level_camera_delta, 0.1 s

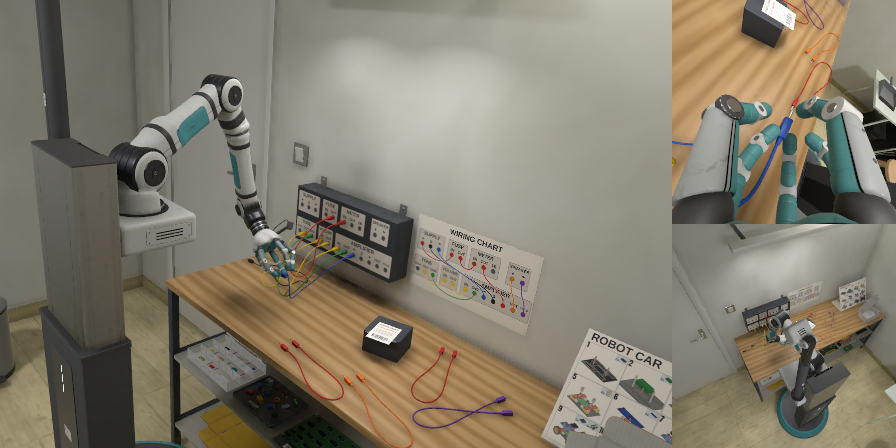R -111 754 1596, 53 66 -54, -83 25 -51, 40, tips 0 -36 146, 34 -11 146, 21 29 147, 1 12 144, -8 -9 146. Base. Camera 1688, 3 34 94, 100 -9 0

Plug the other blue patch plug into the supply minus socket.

R499475536502469500485t500500500i500500500m500500500r496489498l508511494 B500500500
